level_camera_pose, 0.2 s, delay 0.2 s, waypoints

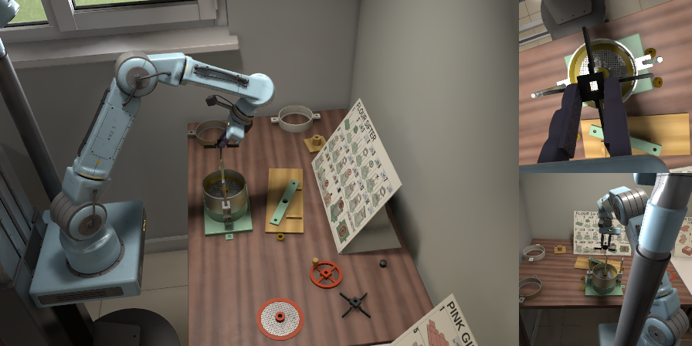R -137 869 1131, -57 82 0, -1 -1 100, 21. Camera 1153, -2 67 75, 100 4 0
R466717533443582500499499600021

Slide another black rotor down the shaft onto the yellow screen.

R464725530443582494490500599000
